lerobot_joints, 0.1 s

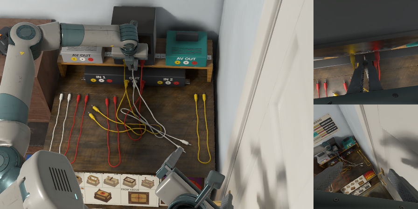R joints 35 137 30 125 -30 64 -126, 306 -222 676, 66 30 -69, 5 -93 -36, 128. L joints 97 47 -111 85 -99 71 -100, 722 405 134, 20 16 -97, 62 -78 0, 11. Torso joints 789. Base. Camera -41 -419 1527, 41 38 -83, 66 -75 -1
{"right_j1.pos": 34.6, "right_j2.pos": 136.8, "right_j3.pos": 30.4, "right_j4.pos": 125.0, "right_j5.pos": -30.2, "right_j6.pos": 63.7, "right_j7.pos": -126.5, "right_grip.pos": 100, "left_j1.pos": 96.8, "left_j2.pos": 46.9, "left_j3.pos": -110.6, "left_j4.pos": 85.1, "left_j5.pos": -99.4, "left_j6.pos": 71.4, "left_j7.pos": -100.3, "left_grip.pos": 9, "t1.pos": 789.2, "forward.pos": 0.0, "left.pos": 0.0, "turn_left.pos": 0.0}

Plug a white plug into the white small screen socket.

{"right_j1.pos": 34.6, "right_j2.pos": 136.8, "right_j3.pos": 30.4, "right_j4.pos": 125.0, "right_j5.pos": -30.1, "right_j6.pos": 63.7, "right_j7.pos": -126.5, "right_grip.pos": 100, "left_j1.pos": 96.6, "left_j2.pos": 46.6, "left_j3.pos": -110.5, "left_j4.pos": 83.9, "left_j5.pos": -99.3, "left_j6.pos": 71.1, "left_j7.pos": -101.3, "left_grip.pos": 0, "t1.pos": 789.2, "forward.pos": -0.1, "left.pos": 0.1, "turn_left.pos": 0.0}
